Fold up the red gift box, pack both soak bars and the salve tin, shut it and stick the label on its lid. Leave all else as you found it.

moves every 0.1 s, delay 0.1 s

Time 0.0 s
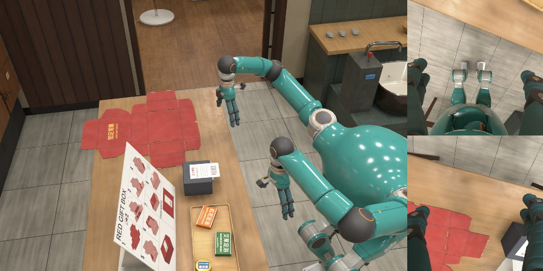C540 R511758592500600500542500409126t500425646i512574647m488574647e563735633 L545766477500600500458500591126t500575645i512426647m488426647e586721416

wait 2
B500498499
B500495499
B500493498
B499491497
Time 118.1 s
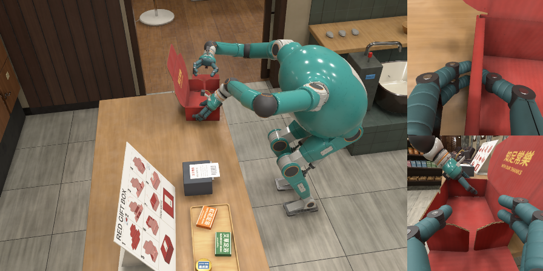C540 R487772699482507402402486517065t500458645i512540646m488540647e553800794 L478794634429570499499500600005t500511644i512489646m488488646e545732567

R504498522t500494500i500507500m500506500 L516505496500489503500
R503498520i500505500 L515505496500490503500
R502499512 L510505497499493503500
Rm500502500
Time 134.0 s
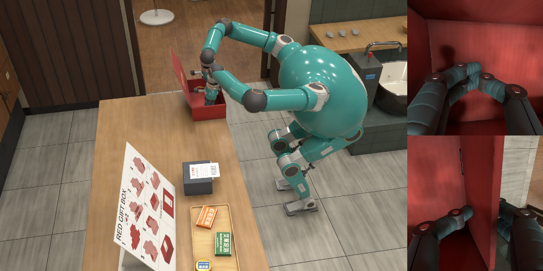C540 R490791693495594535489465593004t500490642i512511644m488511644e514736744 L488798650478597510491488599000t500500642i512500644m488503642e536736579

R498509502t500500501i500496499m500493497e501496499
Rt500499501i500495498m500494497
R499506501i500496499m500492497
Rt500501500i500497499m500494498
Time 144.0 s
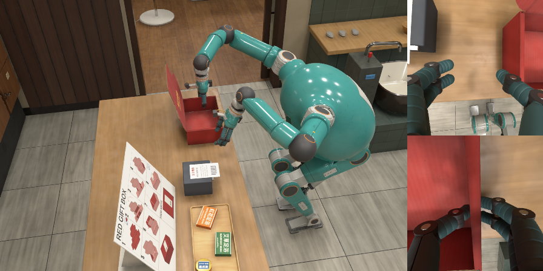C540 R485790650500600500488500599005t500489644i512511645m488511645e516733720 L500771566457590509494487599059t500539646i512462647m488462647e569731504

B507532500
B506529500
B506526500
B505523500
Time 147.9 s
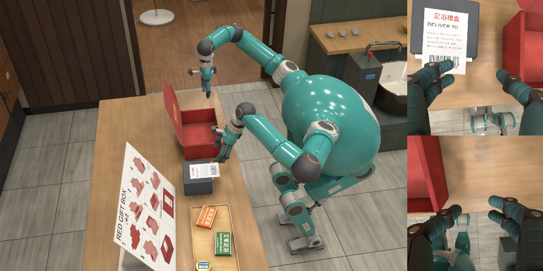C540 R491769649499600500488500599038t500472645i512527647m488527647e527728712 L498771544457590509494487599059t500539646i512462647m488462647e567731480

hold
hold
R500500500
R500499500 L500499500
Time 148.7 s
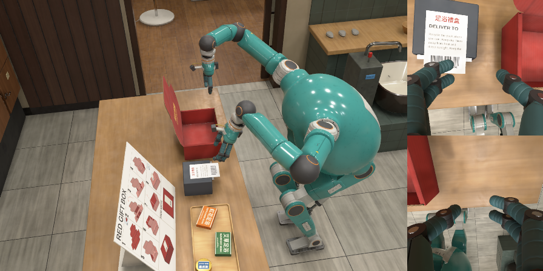C540 R493766654500600500488500599039t500471645i512528647m488527647e529729716 L498768544457590509494487599059t500539646i512462647m488462647e566732479

R500473499e495490496 L500472500e493492502
R500477500e496488497 L500477500e495490502
R500479500e498487497 L500479500e496488502
R500480500e498487497 L500480500e497488502
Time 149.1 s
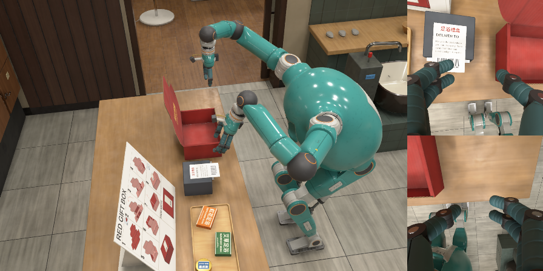C540 R493755654499600500488500599039t500471645i512528647m488527647e527725714 L498757544456589509494487599059t500539646i512462647m488462647e563728480

R500482500e498488497 L500482500e497489502
R500482500e498488497 L499483500e496490502
R499481499e497488497 L499481500e495490502
R499483500e497488497 L500483500e496491502
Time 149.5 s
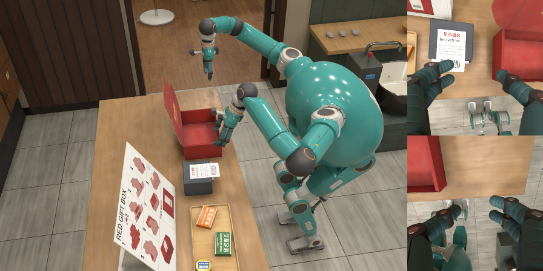C540 R493747654499600500488500599039t500471645i512528647m488527647e527719713 L498749544456589509494487599059t500539646i512462647m488462647e562724481

R499489500500500499500e498492498 L499489500500500499500e496494502
Re497500498 Le495501502
R500501500
L500500500
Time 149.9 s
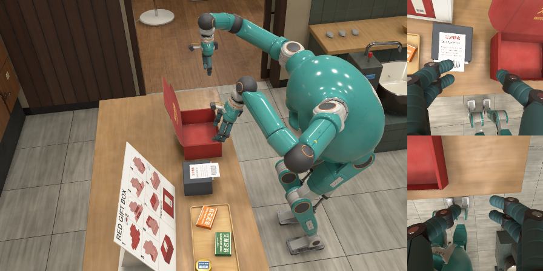C540 R493742654500600500488500599039t500471645i512528647m488527647e526717712 L498744544457590509494487599059t500539646i512462647m488462647e560722481

hold
hold
hold
hold
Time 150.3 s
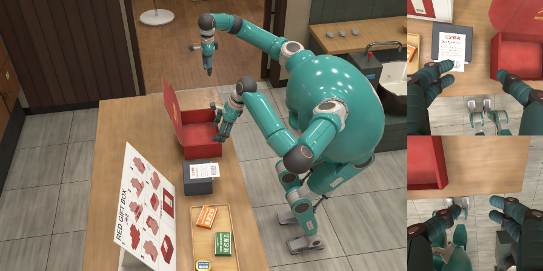C540 R493742654500600500488500599039t500471645i512528647m488527647e525717712 L498744544457590509494487599059t500539646i512462647m488462647e560722481

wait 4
L499506480499501497500t500503500i500497500m500497500
L499513459498501494500t500504500i500496500m500496500
L499517448498501493500t500506500i500494500m500494500
L499518447498502493500t500503500i500496500m500496500
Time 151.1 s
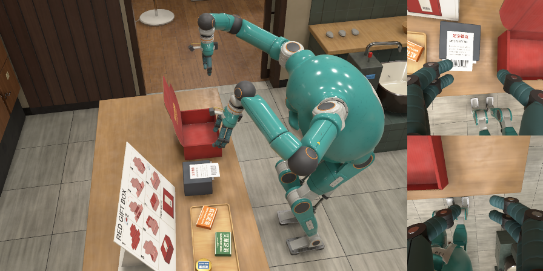C540 R493742654500600500488500599039t500471645i512528647m488527647e525717712 L498747536461592508494489599063t500541646i512461647m488460647e565723478

L498518447498502492500t500506500i500494500m500494500
L498518446497502492500t500504500i500496500m500496500
L498518446497502492500t500507500i500493500m500493500
L498518446497502492500t500504500i500496500m500496500
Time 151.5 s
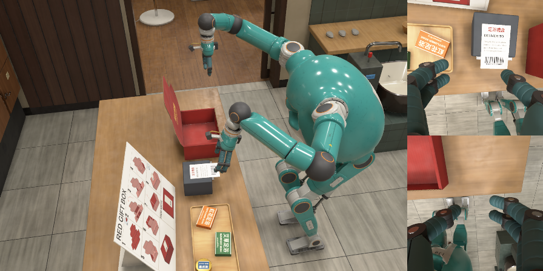C540 R493742654500600500488500599039t500471645i512528647m488527647e525717712 L499755513472596507496492600075t500547646i512455647m488455647e576723473

L498519447497502492500t500507500i500493500m500493500
L498519446497502493500t500503500i500497500m500497500
L499518446497502493500t500507500i500493500m500493500
L499518446497502492500t500503500i500497500m500497500
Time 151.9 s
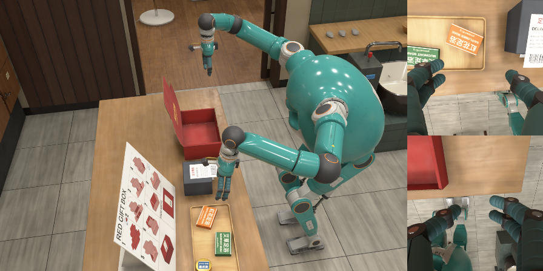C540 R493742654500600500488500599039t500471645i512528647m488527647e525717712 L499763489484599504498495600087t500553646i512448647m488448647e579724472

L498519447497502492500t500507500i500493500m500493500
L498518449497502493500t500502500i500497500m500497500
L498515457498502494500t500506500i500494500m500494500
L498511467498501495500
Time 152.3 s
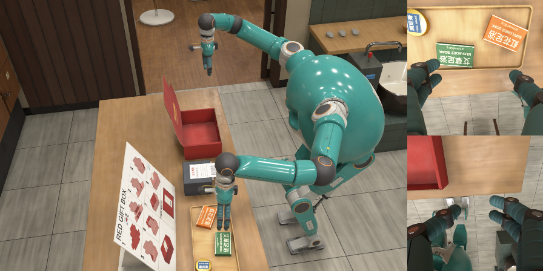C540 R493742654500600500488500599039t500471645i512528647m488527647e525717712 L500771466495600502501498600099t500559646i512443647m488443647e575728473

L499506482
L500502494
hold
hold
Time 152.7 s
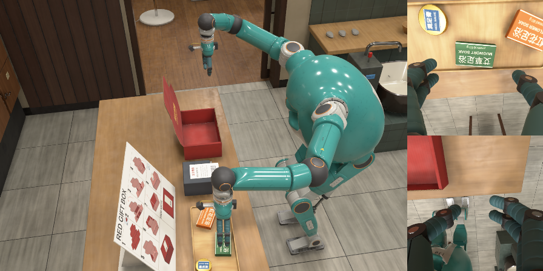C540 R493742654500600500488500599039t500471645i512528647m488527647e525717712 L500774457500600501502499600106t500562646i512439647m488439647e571730474

hold
hold
hold
L500499500
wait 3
L500519501500501500500
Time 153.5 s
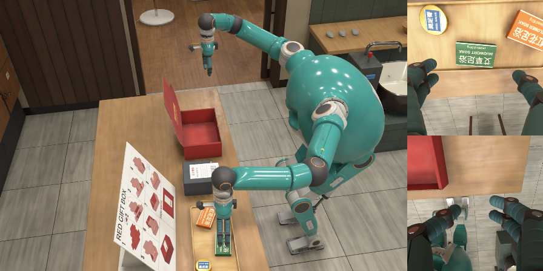C540 R493742654500600500488500599039t500471645i512528647m488527647e525717712 L500774457500600500502500600107t500563646i512439647m488439647e571730474

L499537502500502500500e505508497
L499543501500502500500
L500538500
L500533501
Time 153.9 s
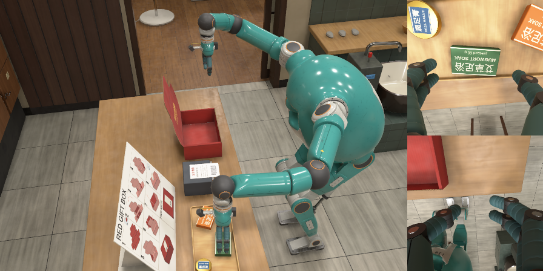C540 R493742654500600500488500599039t500471645i512528647m488527647e525717712 L500786457500600500504500600107t500563646i512439647m488439647e572732473

L500526500
L500515500
hold
hold
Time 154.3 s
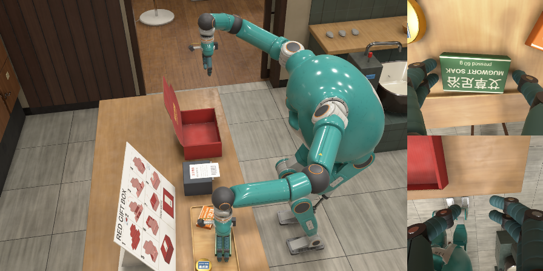C540 R493742654500600500488500599039t500471645i512528647m488527647e525717712 L500797457500600500504500600107t500563646i512439647m488439647e573736473

Lt500495500i500503500m500503500
Lt500494500m500504500
L500501500i500504500m500504500
Li500504500m500505500
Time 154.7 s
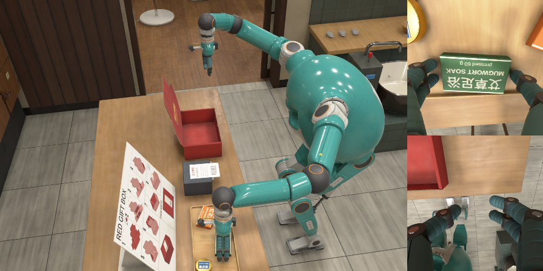C540 R493742654500600500488500599039t500471645i512528647m488527647e525717712 L500797457500600500504501600101t500558646i512440647m488440647e573736473

Li500504500m500505500
Lt500499500i500504500m500505500
Lt500498500i500505500m500506500
Li500505500m500506500
Lt500498500i500505500m500506500
Lt500498500i500505500m500506501
Lt500497500i500506501m500506501
Lt500497500i500506501m500506501
Lt500499500i500505500
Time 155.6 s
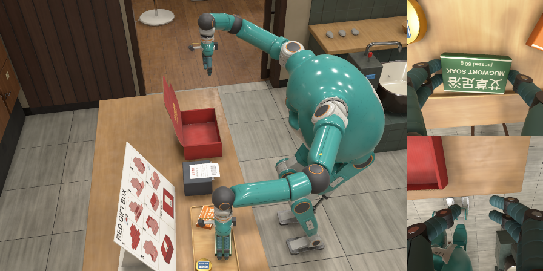C540 R493742654500600500488500599039t500471645i512528647m488527647e525717712 L500797457500600499504501600089t500554646i512448647m488448646e573736473

Lt500501500i500501500m500501500
Lt500496500i500503500m500503500
Lt500492500i500504500m500506500
L500499501t500490500i500506500m500508500
L500489500i500507500
L500475500t500490500i500509500m500509500
L500465500
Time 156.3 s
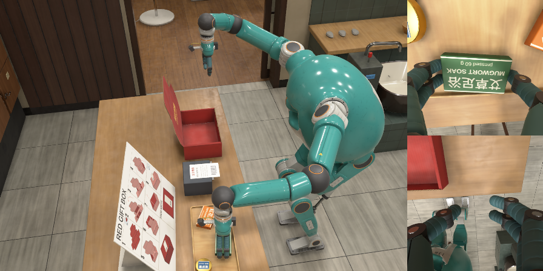C540 R493742654500600500488500599039t500471645i512528647m488527647e525717712 L500795457500600500504500600086t500552645i512449646m488449646e573736473

L500462500
L500467500
L500475500
L500486500
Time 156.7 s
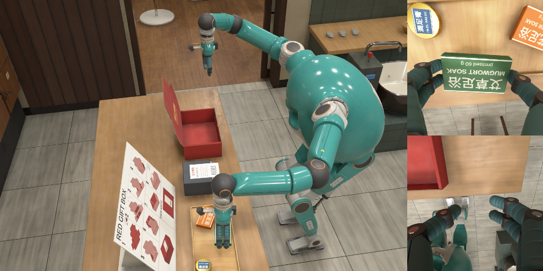C540 R493742654500600500488500599039t500471645i512528647m488527647e525717712 L500781457500600500504500600086t500552645i512450646m488450646e572731474

hold
hold
hold
hold
L499498522
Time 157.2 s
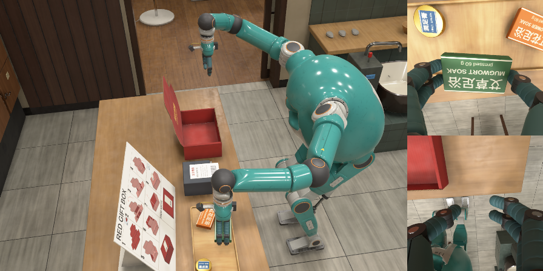C540 R493742654500600500488500599039t500471645i512528647m488527647e525717712 L500777457500600500504500600086t500552645i512450646m488450646e572730474

L497497545500499501500
L497496558
L497495560500498501500
L497495561500498501500
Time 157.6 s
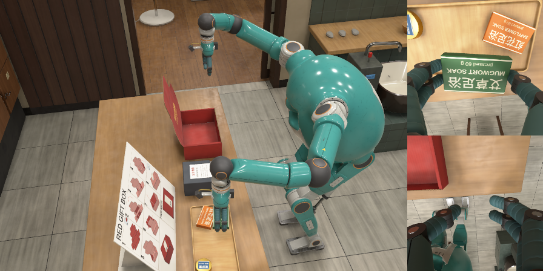C540 R493742654500600500488500599039t500471645i512528647m488527647e525717712 L498776473499600500503500600086t500552645i512450646m488450646e573730474

L496495561501498501500
L496495561501498501500e482502509
L496496562501498502500
L497496562
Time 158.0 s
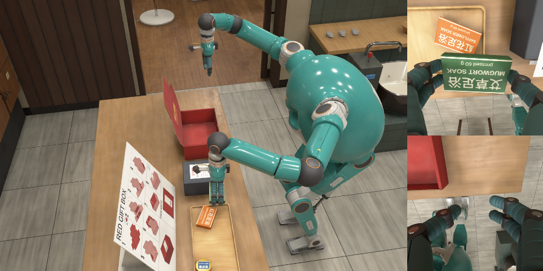C540 R493742654500600500488500599039t500471645i512528647m488527647e525717712 L496774499497600499500501600086t500552645i512450646m488450646e567731476

L497496561500499501500
L496495560500498501500
L496495561501498501500e469500525
L496495561501498501500e470494527
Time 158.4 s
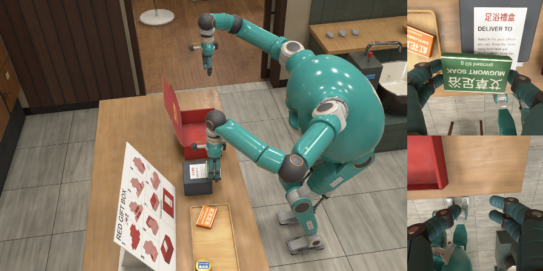C540 R493742654500600500488500599039t500471645i512528647m488527647e525717712 L493772526494600499498501600086t500552645i512450646m488450646e554733484

L496495561e470492531
L497495562501499501500e470493535
L496495561500498502500e472489538
L497497561500498502500e473490542
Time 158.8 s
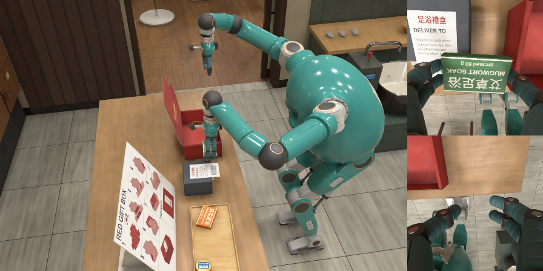C540 R493742654500600500488500599039t500471645i512528647m488527647e525717712 L490770552493600500496500600086t500552645i512450646m488450646e541730497

L496495561501498502500
L497496561
L497496561500499501500
L496495561500498502500
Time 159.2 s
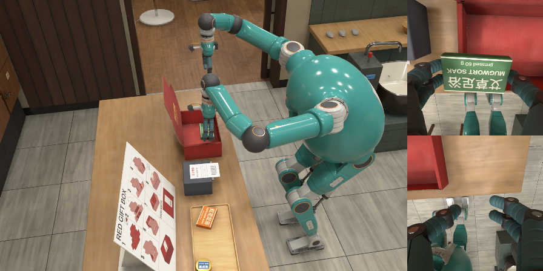C540 R493742654500600500488500599039t500471645i512528647m488527647e525717712 L488769579491600499493500600086t500552645i512450646m488450646e529727516

L496498560
L497511549501499501500
L498525535501499501500
L499536518
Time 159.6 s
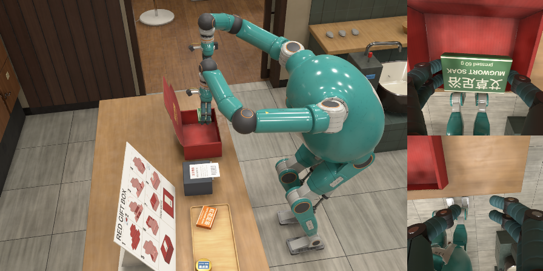C540 R493742654500600500488500599039t500471645i512528647m488527647e525717712 L485769603489599499491500600086t500552645i512450646m488450646e523726538

L500542506
L500542500
L499537499
L500530500
